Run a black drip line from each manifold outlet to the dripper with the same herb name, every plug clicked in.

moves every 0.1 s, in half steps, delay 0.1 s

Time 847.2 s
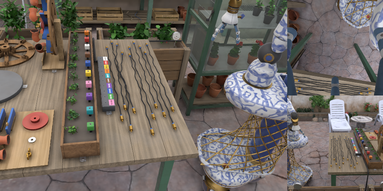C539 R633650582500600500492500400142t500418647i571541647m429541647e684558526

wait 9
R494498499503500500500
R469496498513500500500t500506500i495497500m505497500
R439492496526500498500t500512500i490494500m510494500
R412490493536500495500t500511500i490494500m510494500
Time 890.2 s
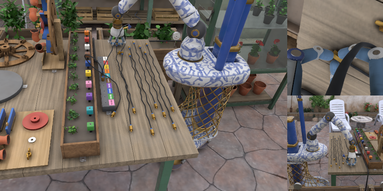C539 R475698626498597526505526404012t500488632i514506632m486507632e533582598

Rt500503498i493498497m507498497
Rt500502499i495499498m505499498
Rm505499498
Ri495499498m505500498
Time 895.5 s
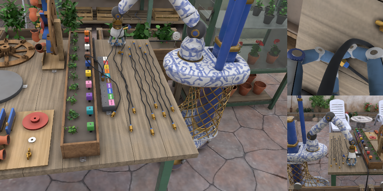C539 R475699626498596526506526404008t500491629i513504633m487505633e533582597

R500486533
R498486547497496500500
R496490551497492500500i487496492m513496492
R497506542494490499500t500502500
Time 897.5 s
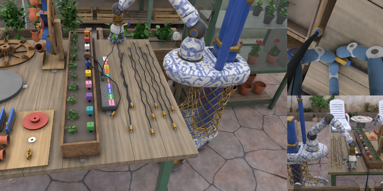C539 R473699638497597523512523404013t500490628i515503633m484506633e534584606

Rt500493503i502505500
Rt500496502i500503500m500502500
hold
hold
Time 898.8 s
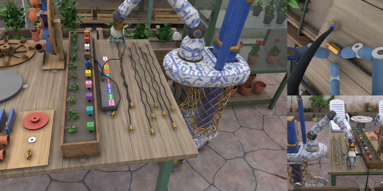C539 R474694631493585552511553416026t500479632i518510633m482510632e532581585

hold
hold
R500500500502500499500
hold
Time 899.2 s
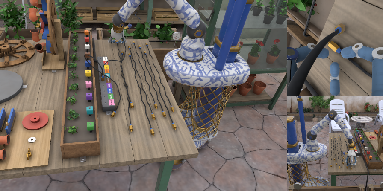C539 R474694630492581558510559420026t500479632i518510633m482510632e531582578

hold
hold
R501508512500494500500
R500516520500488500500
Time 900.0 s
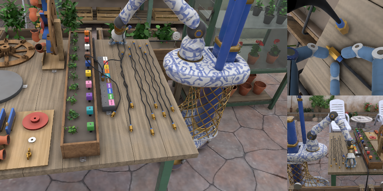C539 R474699634488581558517559421025t500479632i518510632m482509632e528585579

Rm500501501
Rm500502501
hold
Ri501502501
Rt500503501i498500501m503500501
Rt500505500i496499500m505499500
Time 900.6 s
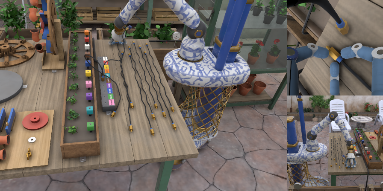C539 R474699634488581557517559421025t500479632i518510632m482509632e528584579

R500500500t500505500i496498500m505498500
R498500501t500504500i496498500m505498500
Rt500504500i496498500m505498500
R500502500t500504500i498499500m502499500
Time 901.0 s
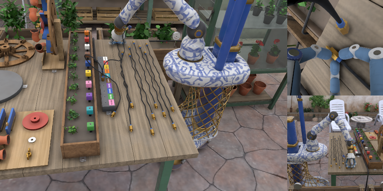C539 R474699634488581558517559421015t500485632i514508633m486507633e528585579

Rt500499500i499500500
Rt500502498i495498497m505498496
R501502502m506497496
R501494502m505498497
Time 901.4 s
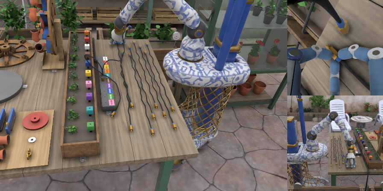C539 R474699634488581558517559421013t500486632i513507632m488506632e528585579

R500486500
R500478500i495498497m505499497
R500472500499500498500t500502500m505498497
R500464503485500496500t500502499i494497496m506498496
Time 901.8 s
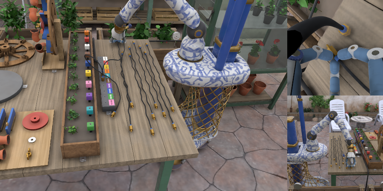C539 R474695634488581558517559421011t500487631i512506632m489506632e530583579

R499456506471500494500t500503499m507497496
R500452507462500493500t500503498i492496495m507497495
R498454504462500493500i492496494m508496495
R498472501476500495500t500504498i491495494m509496494
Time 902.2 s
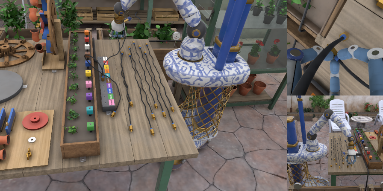C539 R474686634492592539519540410010t500488631i512506632m489506632e538577592

R498490501t500504498i490495493m510496493
R499498498497500500500i489495492
hold
hold
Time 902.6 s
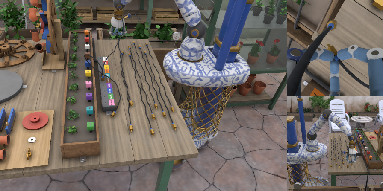C539 R474684634494594533520533408009t500489630i512506632m489506632e540576597

Rm511496492
hold
hold
hold
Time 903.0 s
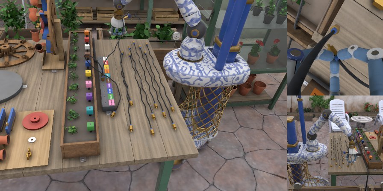C539 R474684634494594532520533408009t500489630i512506632m489506632e540576597

hold
hold
hold
hold
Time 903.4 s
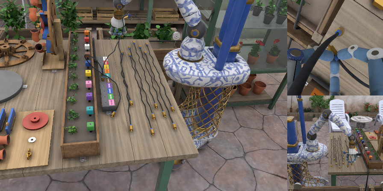C539 R474684634494594532520533408009t500489630i512506632m489506632e540576597

hold
hold
R499494458494516505500
R499488416487532510500
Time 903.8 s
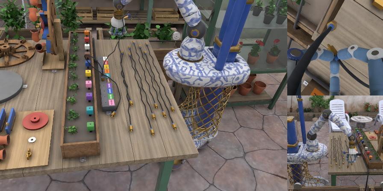C539 R474684633494595532518533407009t500489630i512506632m489506632e540576597

R500484390483540510500t500503499i489495491
R498484381480542510500
R499484378480544510500
R499484376480546513500
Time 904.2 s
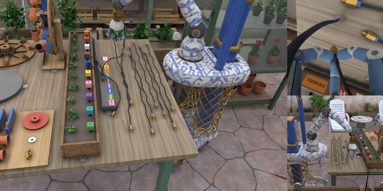C539 R474681608494598521487520403009t500488632i512506631m489505632e543573590

R500486377478546511500
R500484377478546511500t500507496i491495495m509495494
R499484376478546511500
R499484376478544511500
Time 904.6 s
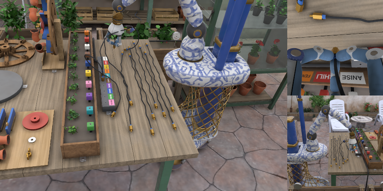C539 R474677581490599509452504412006t500488632i510505630m491505631e547570582

R500486377481544512500t500508495i490495494m510495493
R499486378481544512500
R494488379478544511500
R488494387478544511500
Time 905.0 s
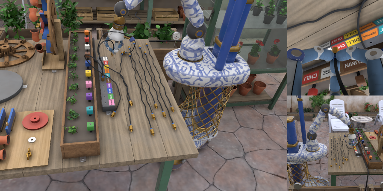C539 R475674553483599499426487434006t500488633i510505631m491505631e550568574

R471512412482538509500
R455528436484530505500
R450534463487522502500
R456530481491514502500
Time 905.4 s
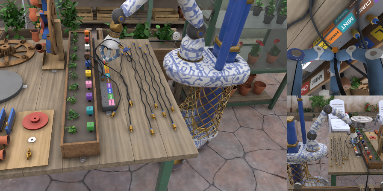C539 R467678535478597492412476458006t500488633i510505631m491505631e546572566

R474518492494508502500
hold
hold
hold
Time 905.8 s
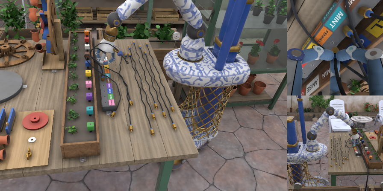C539 R463681533476597490410474464006t500488633i510505631m491505631e541576564

hold
R497502500503504488500
R496504498504508475500
R496508498502508469500
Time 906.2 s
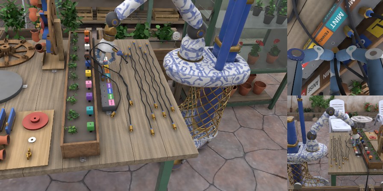C539 R463681533482598492408480465006t500488633i510505631m491505631e539577564

R497506500501508472500
R499504498501504482500
hold
hold
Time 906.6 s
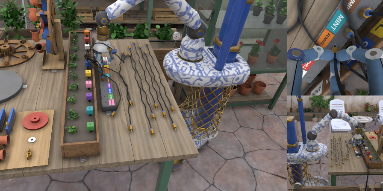C539 R463682533498600493405496469006t500488633i510505631m491505632e532584563

hold
hold
hold
hold
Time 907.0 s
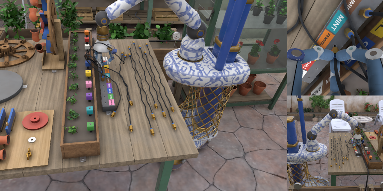C539 R463682533499600493405496469006t500488633i510505631m491505632e532584563

hold
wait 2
R502504499
R502506499502500499500
R502508499
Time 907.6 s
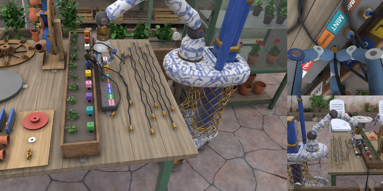C539 R463682533499600493405496469006t500488633i510505631m491505632e532584563

R502508499
R502508499
R502510499
R502510499
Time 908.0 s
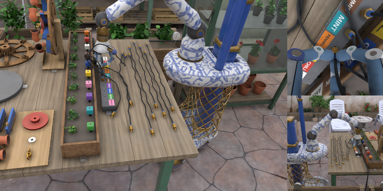C539 R463683533499600493405497470006t500489633i509505631m491505632e531584563

R502510499
R502510499
R502510499
R500500500500500500500
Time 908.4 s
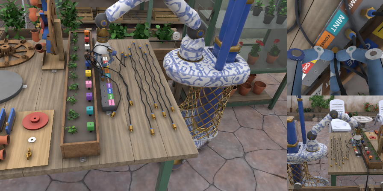C539 R463685533499600493405497470006t500489633i509505631m491505632e531585562

R502498499
hold
hold
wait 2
R503510498502498499500
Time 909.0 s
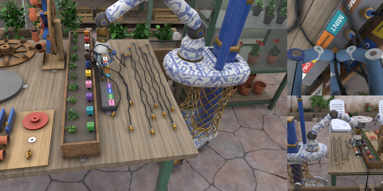C539 R463684533499600492405496470006t500489633i509505631m491505632e531585563

R503516498t500514490i483490486m518490485
R503518498t500521482i475485474m526485473
R503522498t500523479i473484469m528484468
R502526499i472484468m528484467
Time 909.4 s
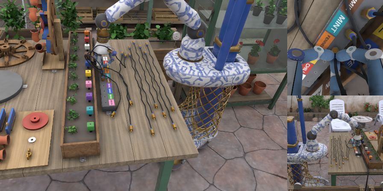C539 R463685533499600492405496470005t500489633i509506631m491505631e531585563

R502528499t500524478
R503528498
hold
hold
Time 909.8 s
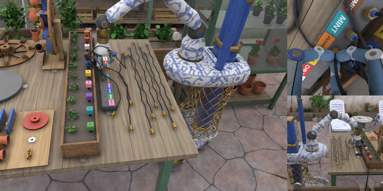C539 R463686533498600492405496470005t500489632i509506631m492505631e530585563

hold
R502522499
R500522500
R498526501
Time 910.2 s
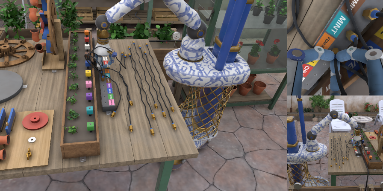C539 R463687533499600492405496470005t500489632i509506631m492505631e530586563

R498530504
R498534504
R498536504
R498536504
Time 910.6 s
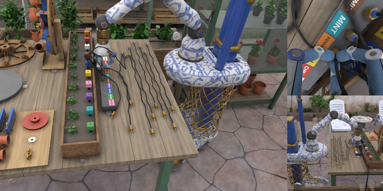C539 R463687533498600492405496469005t500489632i509506631m492505631e530586563

hold
R498536504
hold
hold
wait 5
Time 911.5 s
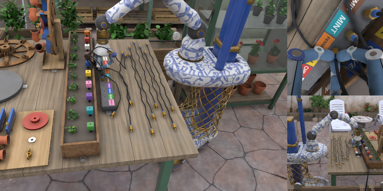C539 R462687533499600492405496469005t500489632i509506631m492505630e529586563

hold
hold
hold
hold
hold
hold
hold
hold
hold
hold
hold
hold
hold
hold
hold
hold
hold
hold
hold
hold
hold
hold
hold
hold
Rt500523479i472483469m528484469
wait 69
R501518502
R503500500t500518484i476486477m523487477
R503494500t500505494i491494492m508495492
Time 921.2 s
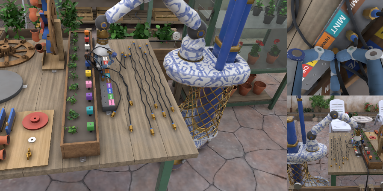C539 R462687533499600492405497469005t500489632i510506631m492505631e530586563

R503490500t500492500i506503500m493504500
R507484502t500489501i509505501m489506501
R512482503t500488501i511506502m489507501
R518482504t500495501i510505503m494504502
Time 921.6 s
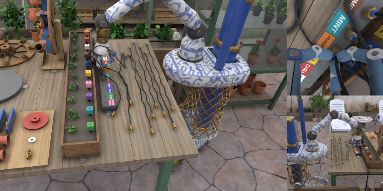C539 R463685533499600493405497469014t500483632i512508630m487507631e531585563

R524476509i505502502
R533466510t500501500i500500501
R540458513i498499499
R548452521499498498500i498499499
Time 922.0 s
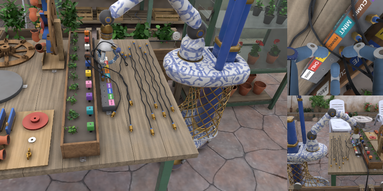C539 R468680535499600493405497469029t500478633i520512633m481511633e536579564

R556452538497494500500
R548472574494492499500
R532498609494490499500
R518512627492486499500
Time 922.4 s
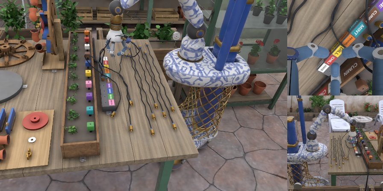C539 R479671544499600490406496466027t500479633i519511633m481511633e548570571

R514518629492486499500
R513522630493486500500
R513522630493486500500
R513520630493488500500
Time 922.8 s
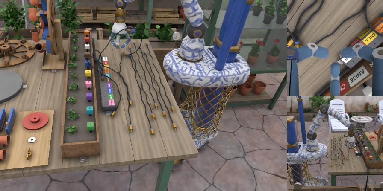C539 R482674572500599484410493456027t500479633i519511633m481511633e550568584

R512524626493488500500
R513536610493486500500
R512548586493486500500
R509554538496490501500
